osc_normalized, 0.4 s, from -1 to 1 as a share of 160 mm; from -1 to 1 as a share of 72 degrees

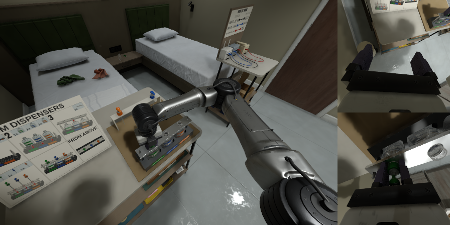R 448 -211 133, 0 0 -100, -41 -91 0, 28. L 336 398 327, 61 -48 -63, -57 -82 7, 94. Base. Head -49 47. Camera 212 -60 622, 44 -51 -74, -76 -66 0

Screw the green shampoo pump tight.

[0.002, 0.001, 0.000, 0.000, 0.001, 0.007, -0.06, 0.000, 0.000, 0.000, 0.000, 0.000, 0.000, -1.00, 0.000, 0.000, 0.000, 0.000, 0.000]
